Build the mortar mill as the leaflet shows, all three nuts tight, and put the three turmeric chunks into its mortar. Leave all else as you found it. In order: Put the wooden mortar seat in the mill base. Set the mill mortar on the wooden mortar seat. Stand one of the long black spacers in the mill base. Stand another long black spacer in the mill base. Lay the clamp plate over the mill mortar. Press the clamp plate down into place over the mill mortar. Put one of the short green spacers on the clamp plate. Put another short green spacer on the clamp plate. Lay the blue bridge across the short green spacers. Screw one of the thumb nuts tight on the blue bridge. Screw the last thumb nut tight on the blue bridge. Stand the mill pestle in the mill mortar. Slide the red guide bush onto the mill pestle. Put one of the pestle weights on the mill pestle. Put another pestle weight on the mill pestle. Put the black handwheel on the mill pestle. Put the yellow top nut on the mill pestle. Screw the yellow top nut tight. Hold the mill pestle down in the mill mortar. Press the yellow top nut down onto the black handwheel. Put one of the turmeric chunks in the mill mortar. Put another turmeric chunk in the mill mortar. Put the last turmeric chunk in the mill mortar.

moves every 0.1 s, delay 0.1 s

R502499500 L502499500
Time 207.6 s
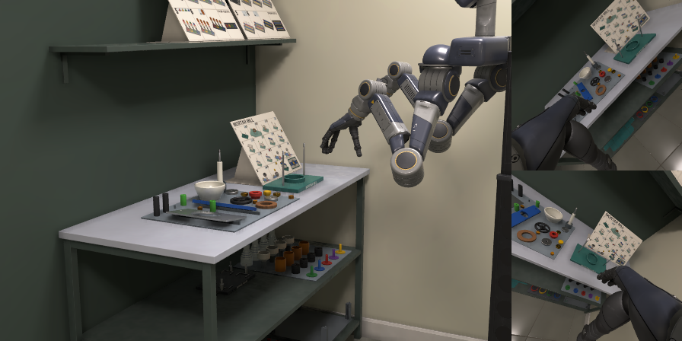C512 R606598899500600500423500564096t515488623i521606624m504606625r487607622l472604602e656599837 L572608814500600500577500436096t515512623i521394624m504394625r487393622l472396602e611607742

hold
R501498502500500501500
R499496505501500502500
R498493508502501503500e498502508
R498490511502501504500e497503512
R498487514503501505500e497502514
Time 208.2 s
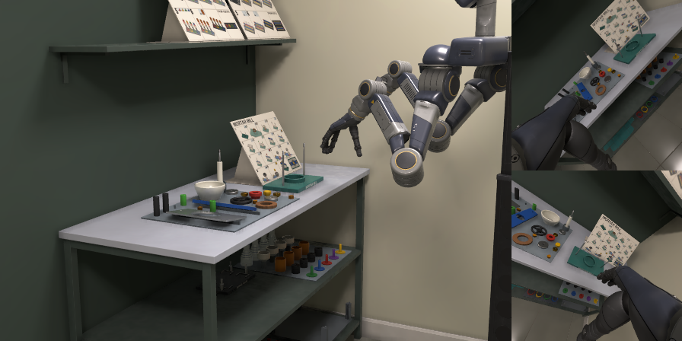C512 R605595901497600502423497564096t515488623i521606624m504606625r487607622l472604602e656599839 L572608814500600500577500436096t515512623i521394624m504394625r487393622l472396602e611607742

R497484516504500507500e497502516
R497483518505500508500e497503519
R497480520505501508500e496503522
R497478522506501508500e496502525
R498476523507501509500e498503527
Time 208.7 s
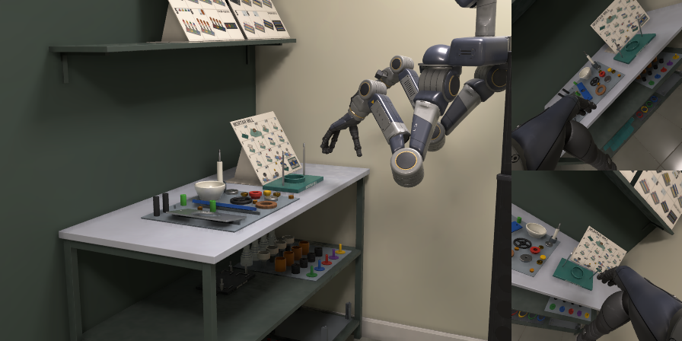C512 R602586912484598510426481564096t515488623i521606624m504606625r487607622l472604602e654600849 L573607814500600500577500436096t515512623i521394624m504394625r487393622l472396602e611607742

R499475524507500509500e500503530
R500475524508500509500e502503532
R501475524508499508500e505504533
R503475523509499508500e507503535
R504476522509499507500e510504536
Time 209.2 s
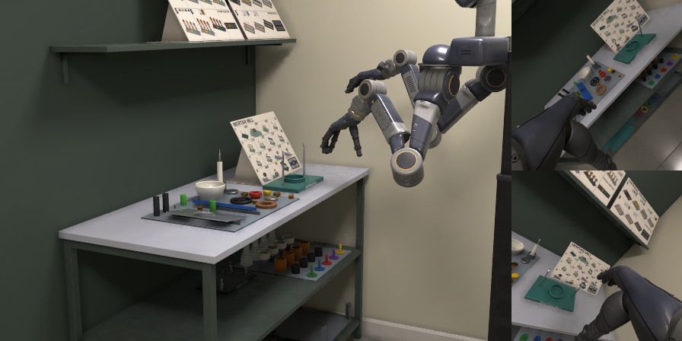C512 R600572925469592524430461559096t515488623i521606624m504606625r487607622l472604602e654602866 L573607815500600500577500436096t515512623i521394624m504394625r487393622l472396602e611607742

R505479521509498506500e513504537
R506481519508497506500e516504536
R507485518508497505500e520504535
R507489516507496503500e523504535
R508493514506496502500e526503533
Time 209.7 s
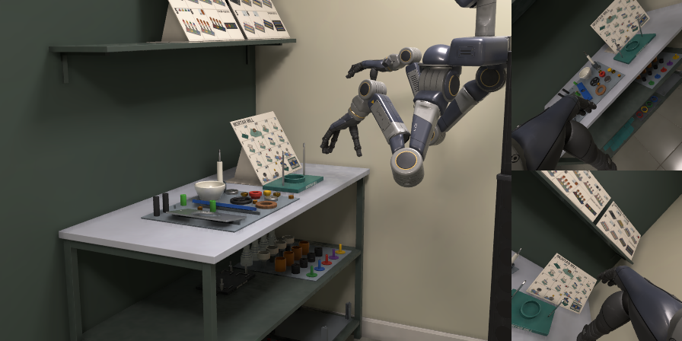C512 R601561937459583537432445548096t515488623i521606624m504606625r487607622l472604602e661604886 L573607815500600500577500436096t515512623i521394624m504394625r487393622l472396602e611607742

R509497513505496501500e529503531
R511500513503496500500e530501530
R514501514501497498500e530497531
R518502515500498497500e531494530
R521505516499499496500e534493528
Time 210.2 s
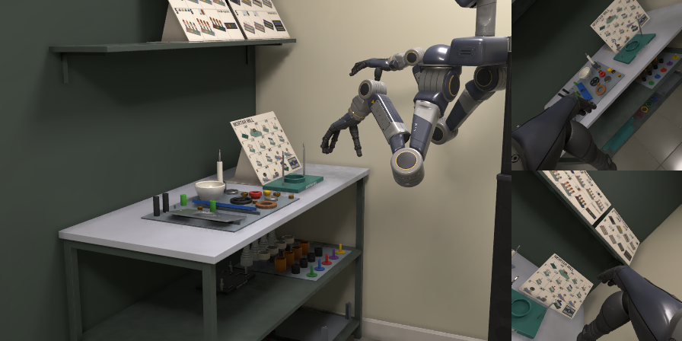C512 R607561945457581539428443540096t515488623i521606624m504606625r487607622l472604602e677604904 L573607815500600500577500436096t515512623i521394624m504394625r487393622l472396602e611607742

R523509516499499494500e536492526
R525512515498500493500e537491522
R527515514497501493500e539491518
R529518513496501493500e540491515
R530520512494501492500e540491512
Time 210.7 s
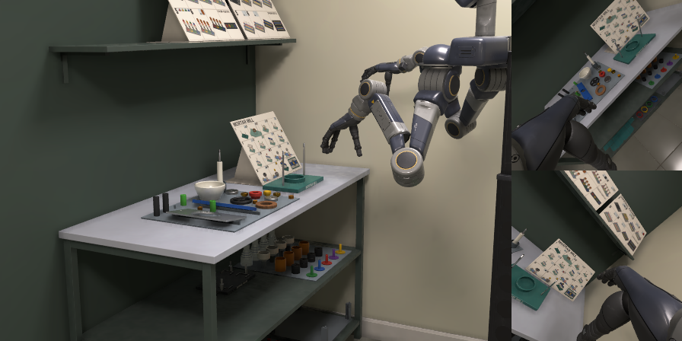C512 R620568953468587536422454542096t515488623i521606624m504606625r487607622l472604602e697600917 L573607815500600500577500436096t515512623i521394624m504394625r487393622l472396602e611607742

R531522511493502492500e539490508
R533523510493503492500e539491504
R533524508493503492500e537492502
R533523506492503493500e535492500
R533523504491503493500e533492497
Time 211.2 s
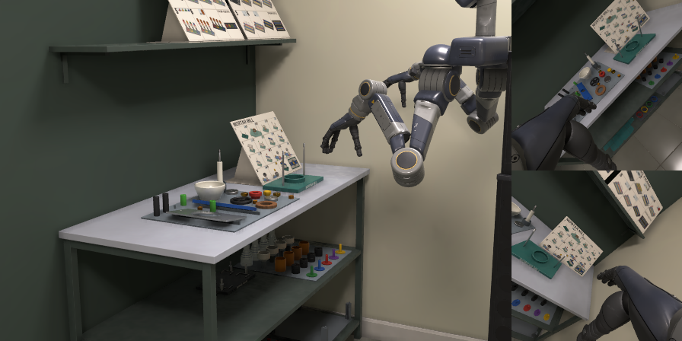C512 R638581958483595526418472550096t515488623i521606624m504606625r487607622l472604602e719595921 L573607815500600500577500436096t515512623i521394624m504394625r487393622l472396602e611607742

R532522502491503494500e531492495
R530520500492504495500e528493494
R528519499492504495500e525493494
R525517498493503496500e522493493
R523514498493503497500e519495493 L500500499
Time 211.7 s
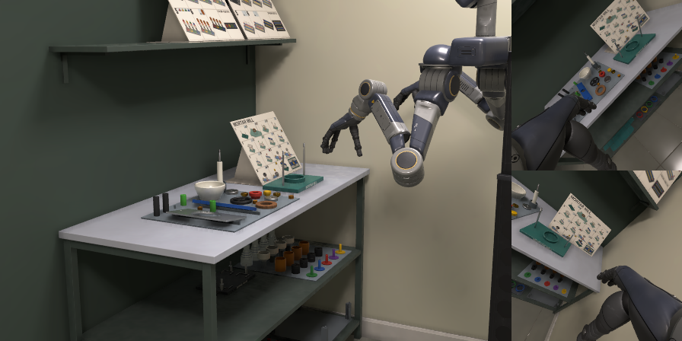C512 R655593959495599511420489559096t515488623i521606624m504606625r487607622l472604602e736592918 L573607815500600500577500436096t515512623i521394624m504394625r487393622l472396602e611607742

R520512497494503497500e515495494
R517510497495503497500e512496495
R513507497496502498500e509497496
R509505497497501499500e507498497
R505503498e504498499
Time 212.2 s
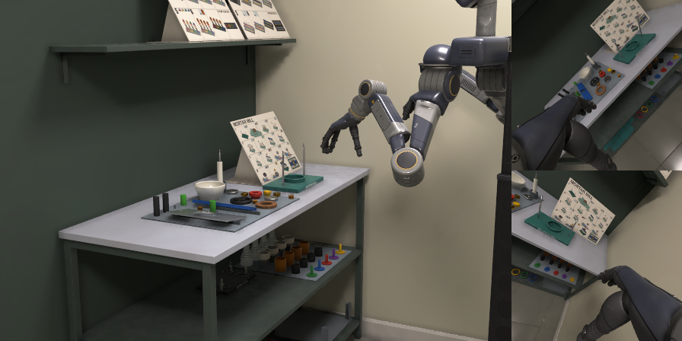C512 R665599957499600501423499563096t515488623i521606624m504606625r487607622l472604602e745590914 L573607815500600500577500436096t515512623i521394624m504394625r487393622l472396602e611607742

hold
R501499499500501500500
R501499499
R501499499500500500500
L500499499
L492496496500503500500
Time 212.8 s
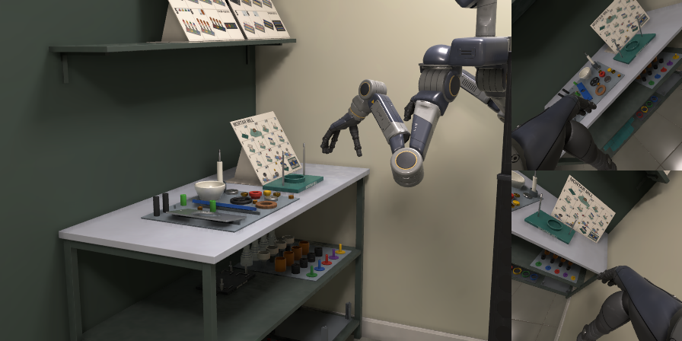C512 R665600957500600500423500564096t515488623i521606624m504606625r487607622l472604602e746589914 L573607815500600500577500436096t515512623i521394624m504394625r487393622l472396602e611607742

L482492491500506500500
L471487486500509500500
L462484483500512500500
L458481482500514500500
L458480481501514501500e480474491
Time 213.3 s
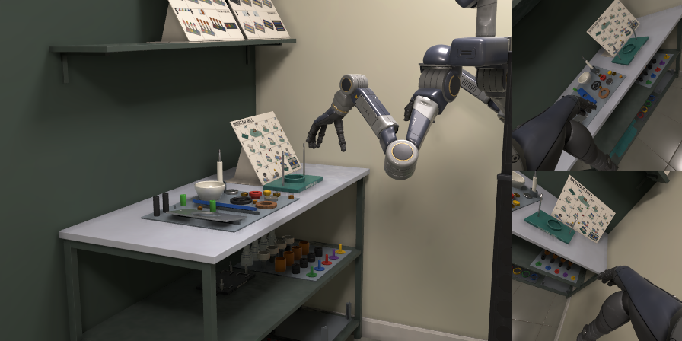C512 R665600957500600500423500564096t515488623i521606624m504606625r487607622l472604602e746589914 L558601809501600499565499424096t515512623i521394624m504394625r487393622l472396602e605601738

L459481481501514501500e480473493
L459481481500514500500
L459481482500513500500
L460482483500513501500
L465484485500512501500
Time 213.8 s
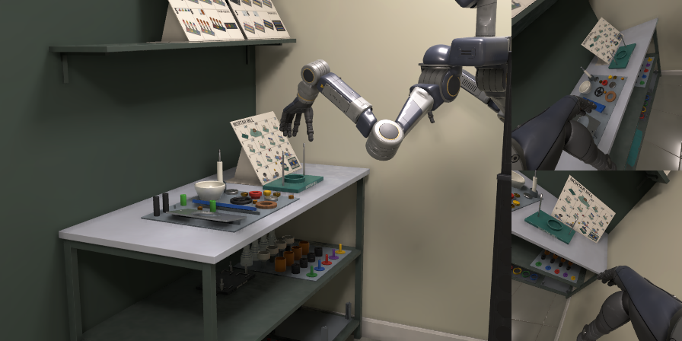C512 R665600957500600500423500564096t515488623i521606624m504606625r487607622l472604602e746589914 L534591799501600500543500410096t515512623i521394624m504394625r487393622l472396602e593586735

L471487487500510501500
L479490490500507501500
L487493493500504500500
L494496496500502500500
hold
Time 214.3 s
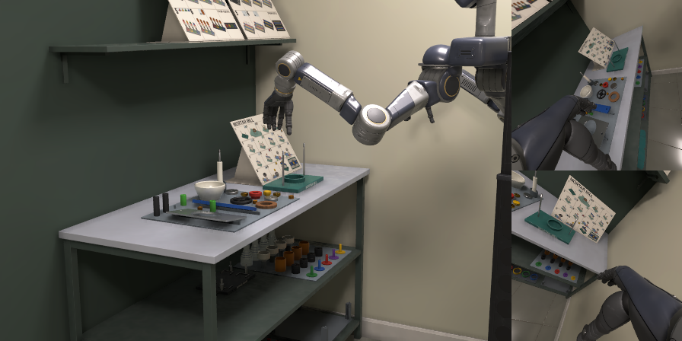C512 R665600957500600500423500564096t515488623i521606624m504606625r487607622l472604602e746589913 L521585793500600500529500404096t515512623i521394624m504394625r487393622l472396602e584575739

hold
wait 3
L502500499
hold
hold
L501499499
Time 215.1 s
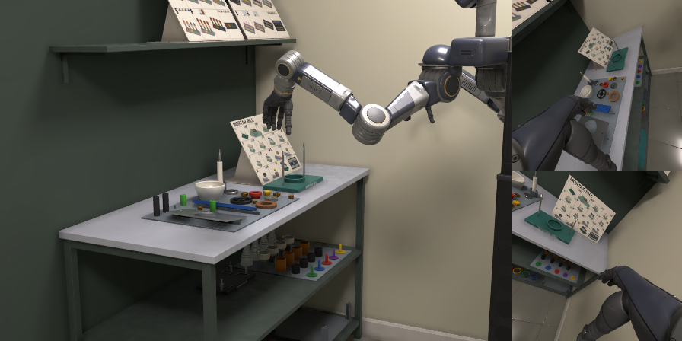C512 R665600957500600500423500564096t515488623i521606624m504606625r487607622l472604602e746589914 L521585793500600500529500404096t515512623i521394624m504394625r487393622l472396602e584575739

hold
B501500500
B506499502
B513496505
B521494509
B529493511
B536492513
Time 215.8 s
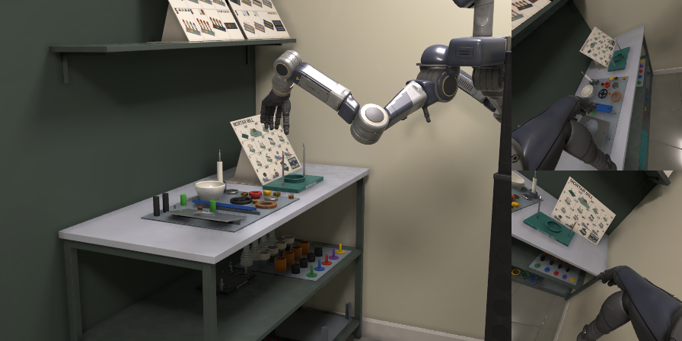C512 R660599961500600500422500563096t515488623i521606624m504606625r487607622l472604602e741589919 L519585794500600500530500405096t515512623i521394624m504394625r487393622l472396602e581575742

B542490516
B547488518
B551488519
B553488520
B555487521
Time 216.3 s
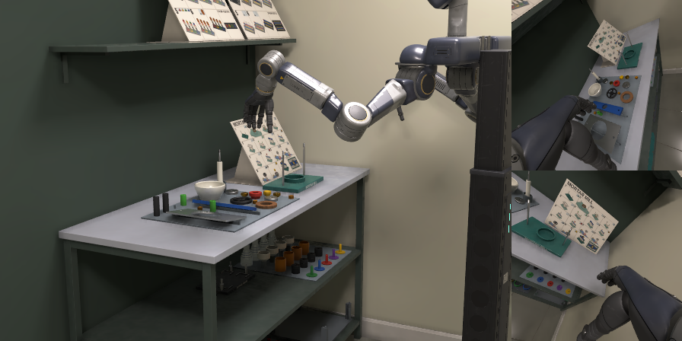C512 R635600979500600500418500558096t515488623i521606624m504606625r487607622l472604602e719589942 L504585804500600500536500407096t515512623i521394624m504394625r487393622l472396602e570575755

B557486522
B557487521
B555487521
B552487520
B549488519
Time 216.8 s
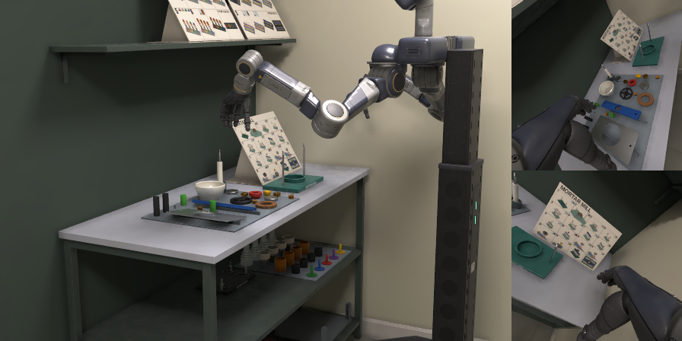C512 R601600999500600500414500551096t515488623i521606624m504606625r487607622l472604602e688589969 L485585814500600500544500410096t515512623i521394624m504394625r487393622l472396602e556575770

B544490516
B538491514
B532492512
B526493510
B518495507
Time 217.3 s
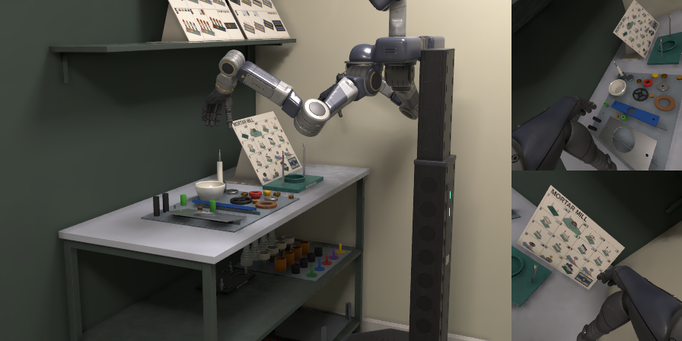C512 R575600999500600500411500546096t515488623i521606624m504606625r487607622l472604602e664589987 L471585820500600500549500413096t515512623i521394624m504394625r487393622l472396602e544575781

B510498504
hold
hold
hold
hold
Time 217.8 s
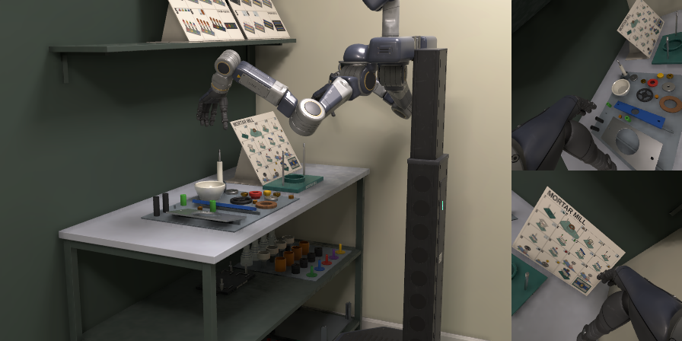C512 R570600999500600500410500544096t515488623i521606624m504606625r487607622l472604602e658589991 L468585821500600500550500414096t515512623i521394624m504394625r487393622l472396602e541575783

hold
hold
hold
hold
hold
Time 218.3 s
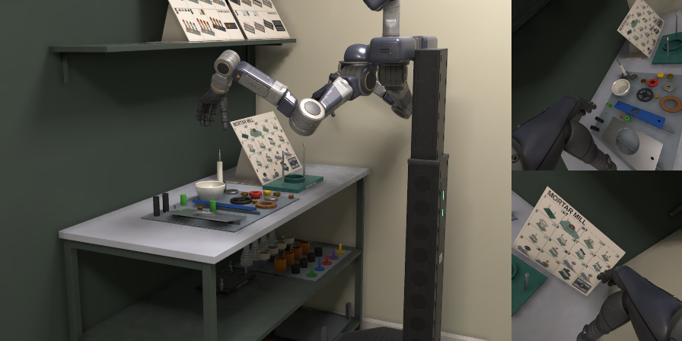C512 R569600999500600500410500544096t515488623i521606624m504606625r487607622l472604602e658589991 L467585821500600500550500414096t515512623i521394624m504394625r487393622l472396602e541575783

hold
hold
Li501500500r500505501
Lm501500500r500528499l501515506
Li502500500m502500500r501560478l505546502
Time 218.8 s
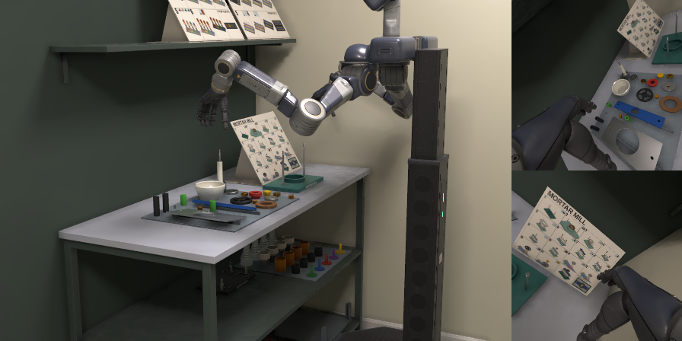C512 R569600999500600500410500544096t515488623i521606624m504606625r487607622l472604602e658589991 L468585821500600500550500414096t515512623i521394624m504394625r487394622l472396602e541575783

Lr502559452l507563478
Lr504535447l506548454
Ll504520457
Lr500500488l500501478
Lr500500497l501500496
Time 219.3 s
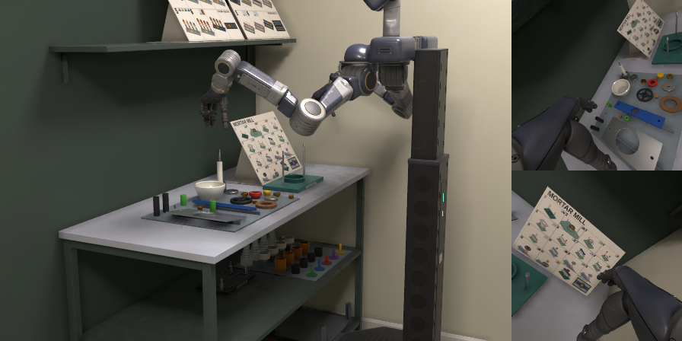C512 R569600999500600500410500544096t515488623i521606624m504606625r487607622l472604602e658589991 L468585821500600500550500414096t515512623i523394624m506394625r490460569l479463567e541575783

L503503502500499500500t500499500i501501500m500501500l500499497
L508511507500496500500l501500498
L514520513500492500500
L519528519500489500500l500500499
L523534523500488500500
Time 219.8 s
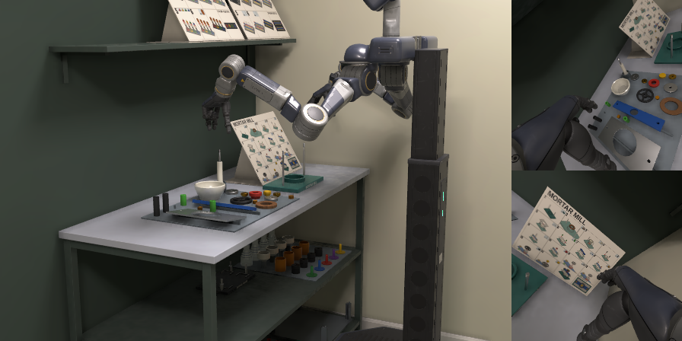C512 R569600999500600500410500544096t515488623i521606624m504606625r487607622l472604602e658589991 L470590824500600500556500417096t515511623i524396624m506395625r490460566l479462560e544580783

L524537524500487500500e526534506
L523537523500487500500
L523536523500487500500
L524536524500487500500
L524536524500487500500
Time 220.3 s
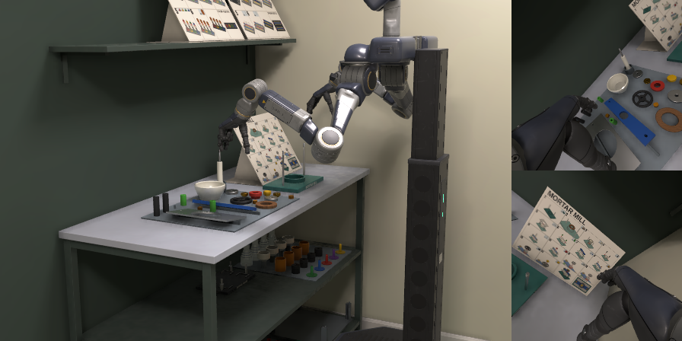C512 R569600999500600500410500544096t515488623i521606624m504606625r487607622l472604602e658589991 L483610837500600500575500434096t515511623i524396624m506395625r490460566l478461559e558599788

L523536523500487500500
L523536523500487500500e533529528
L523537523500487500500e536528534
L524537523500487500500e541527543
L522533521499488500500e540521544
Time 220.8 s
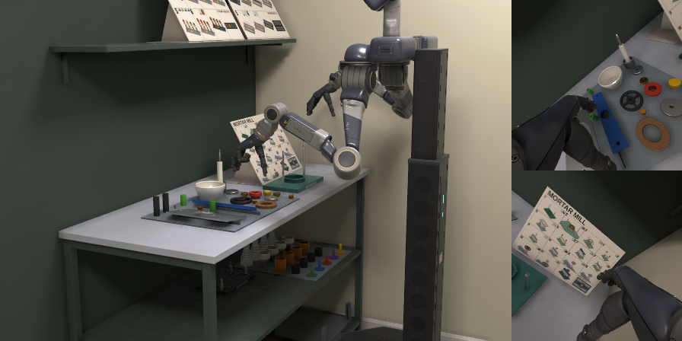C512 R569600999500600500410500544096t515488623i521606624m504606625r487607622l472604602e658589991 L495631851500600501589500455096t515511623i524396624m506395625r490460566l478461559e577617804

L515523517499491501500e523506515
L511518512500493500500e500489471
L511518508500494499500e493485463
L512519508500494500500e495489477
L513520512500493500500e496493485
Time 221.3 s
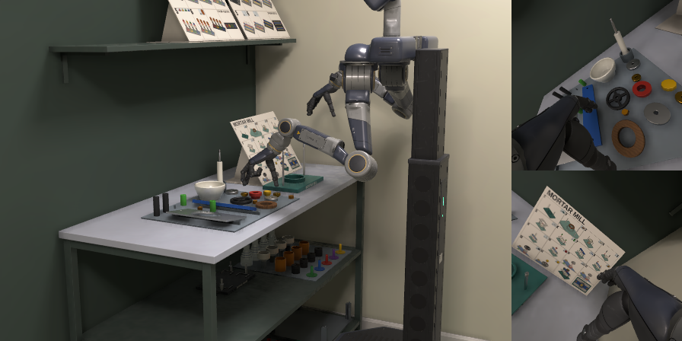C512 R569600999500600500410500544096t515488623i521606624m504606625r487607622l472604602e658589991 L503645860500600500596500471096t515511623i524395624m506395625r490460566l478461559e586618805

L513521513500494500500e493494489
L509517508500496500500e493494491
L504512502e494495492
L501507499e494496493
Le494497495
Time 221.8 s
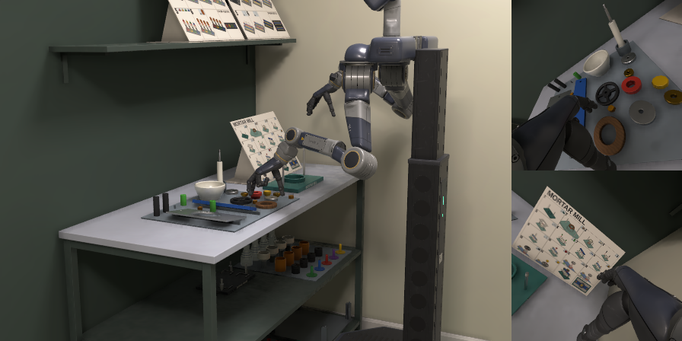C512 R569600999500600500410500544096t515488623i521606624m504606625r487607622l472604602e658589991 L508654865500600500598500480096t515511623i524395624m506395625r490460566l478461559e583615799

L500500498
hold
hold
hold
hold
hold
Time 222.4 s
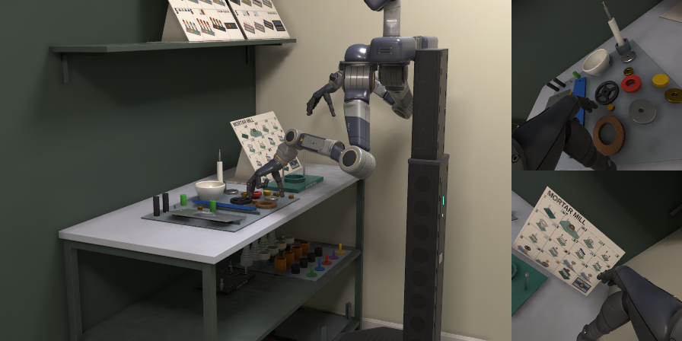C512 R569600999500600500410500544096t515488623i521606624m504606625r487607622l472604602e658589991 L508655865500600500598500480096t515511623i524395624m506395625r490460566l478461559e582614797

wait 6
L500507499t500494501i500505501m500504500e494496495
L500514499m500505500e489492490
L500516499m500505500e488490489
L500514499501500500500e488491490
L500510499e490493492
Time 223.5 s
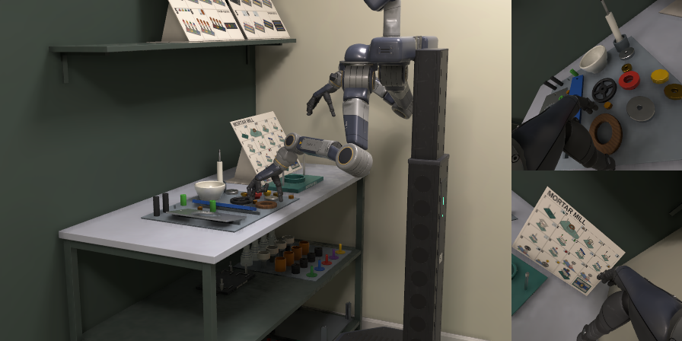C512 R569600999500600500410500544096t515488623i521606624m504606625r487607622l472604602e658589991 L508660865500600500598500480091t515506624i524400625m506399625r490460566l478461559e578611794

L501506499e492495495
hold
hold
hold
hold
hold
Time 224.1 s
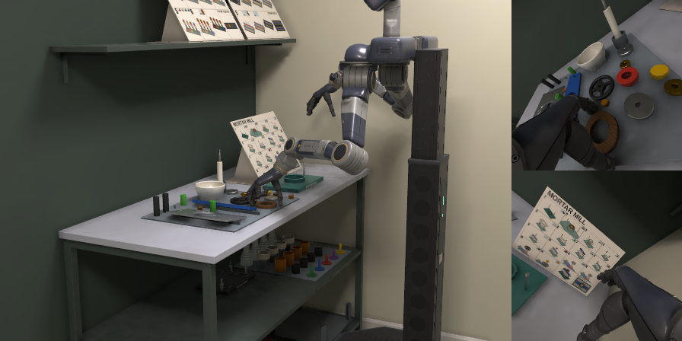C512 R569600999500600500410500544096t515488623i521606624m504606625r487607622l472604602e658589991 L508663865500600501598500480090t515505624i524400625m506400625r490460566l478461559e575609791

L500499499
hold
L500499499
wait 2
L501501499t500494500i500505500m500504500e496498498
Lt500493500m500505500e493496497
Lt500494500i500505500m500505500
Lt500494500i500505500m500505500
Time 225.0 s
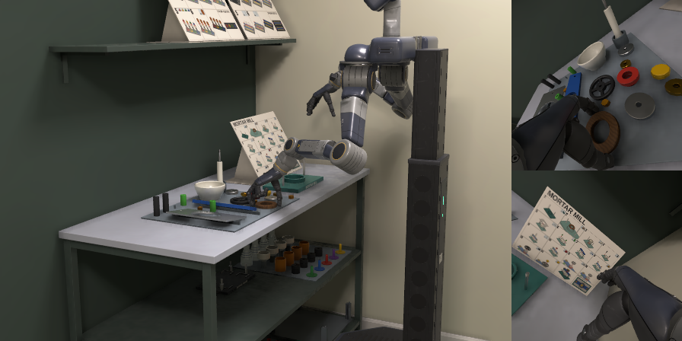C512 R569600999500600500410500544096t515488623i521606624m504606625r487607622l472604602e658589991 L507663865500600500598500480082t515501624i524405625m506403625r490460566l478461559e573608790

Lt500493500i500505500m500505500
Lt500498500i500501500m501505500
Lt500495500i500502500m501501500
Lt500488501i499505501m500504500r500499498l501499499
Lt501481500i499509501m500507500r500500497l501500497
Lt501480500i499510501m500509500r500500497l501499497
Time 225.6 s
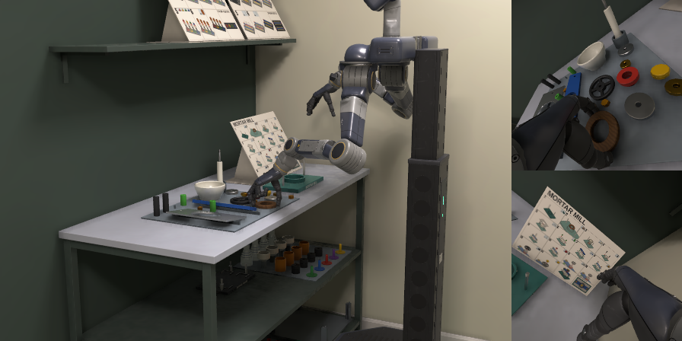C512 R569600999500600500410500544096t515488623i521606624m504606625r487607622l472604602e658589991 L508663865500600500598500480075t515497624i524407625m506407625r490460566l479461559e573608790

Lm500509499r500500497e496497498
L500499499r500500497l501500498
Li499510500r500500497l500500498e495497498
Lr500500497l500500498
hold
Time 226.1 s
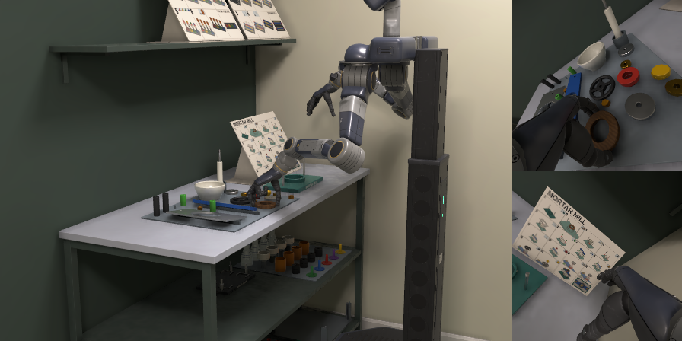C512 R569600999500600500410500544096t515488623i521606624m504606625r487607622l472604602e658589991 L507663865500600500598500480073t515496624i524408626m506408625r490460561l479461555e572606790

Lr500499497l500499498
L501497500
L501487499
L501475499r500499499l500499498
L501461499
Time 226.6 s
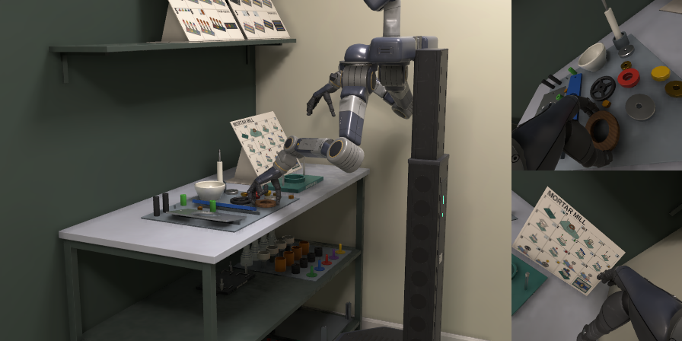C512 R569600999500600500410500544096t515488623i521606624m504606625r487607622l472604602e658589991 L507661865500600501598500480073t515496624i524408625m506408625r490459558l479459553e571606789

L501452502
L505452512500502500500r499499499
L509457522500504500500e473502516
L512466533500506500500e467505525
L514474541500507500500e464506534
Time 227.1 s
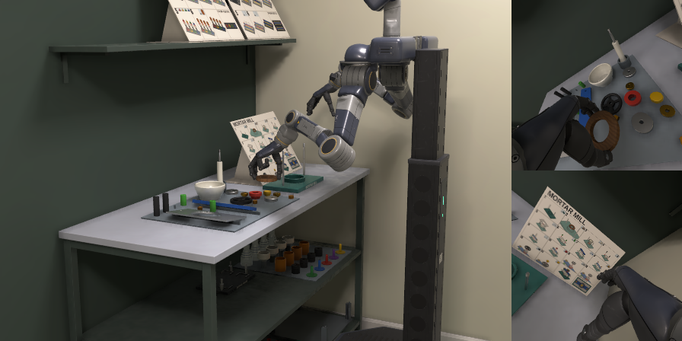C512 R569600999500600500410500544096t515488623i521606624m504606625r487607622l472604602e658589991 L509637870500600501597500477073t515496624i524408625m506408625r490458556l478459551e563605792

L515481546500508500500e465505539
L516484547500508500500e466502542
L517486547500508500500e467498543
L517486547501508500500e469494544
L517486547501508500500e472491546
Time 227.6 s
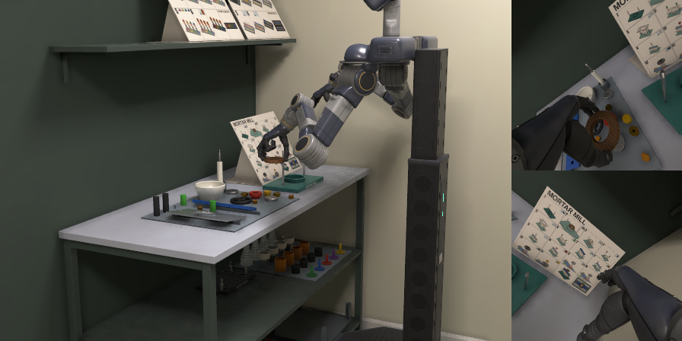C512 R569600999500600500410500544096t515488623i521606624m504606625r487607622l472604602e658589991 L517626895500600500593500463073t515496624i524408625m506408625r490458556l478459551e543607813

L516485547501508500500e475488547
L517485547501508500500e479486547
L517485547501508500500e483484547
L517486547501508500500e488483546
L516486547501508500500e492482545
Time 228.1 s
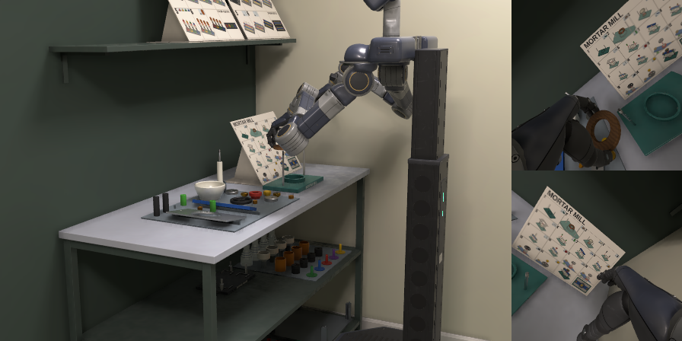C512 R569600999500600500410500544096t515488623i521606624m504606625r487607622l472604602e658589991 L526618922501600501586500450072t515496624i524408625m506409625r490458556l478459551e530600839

L516487546501508500500e496482543
L516490546501508500500e500484541
L516502544501508500500e505490534
L514517539501507500500e509497525
L509534526501505500500e511507511
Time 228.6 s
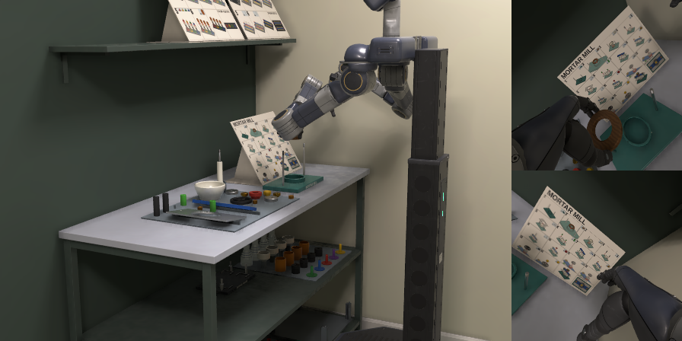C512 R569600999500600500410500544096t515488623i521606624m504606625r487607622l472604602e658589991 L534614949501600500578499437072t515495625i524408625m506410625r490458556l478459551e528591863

L505546513e511516499
L502551503e511519492
L500551499e511519489
L500545497501500501500e510516490
L500537497e508513493
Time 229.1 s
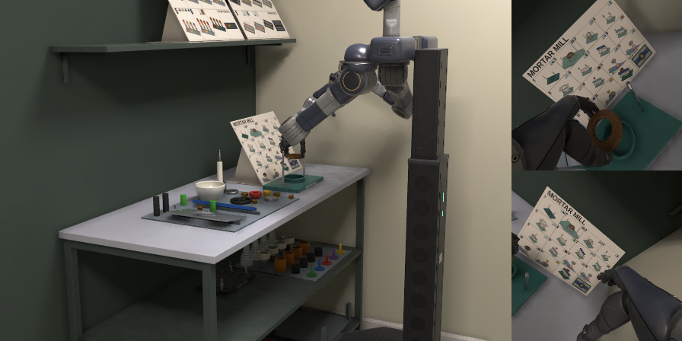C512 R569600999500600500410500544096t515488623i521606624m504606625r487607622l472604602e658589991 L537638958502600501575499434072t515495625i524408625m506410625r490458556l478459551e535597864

L500526498e506508496
L501515499
L501507499
L500503498
hold
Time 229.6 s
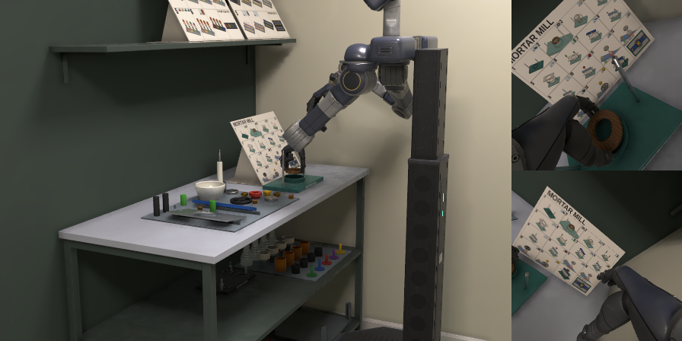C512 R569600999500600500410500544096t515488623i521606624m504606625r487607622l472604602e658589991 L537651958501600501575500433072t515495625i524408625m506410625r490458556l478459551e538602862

hold
hold
L499505497
L498511495
L498510496
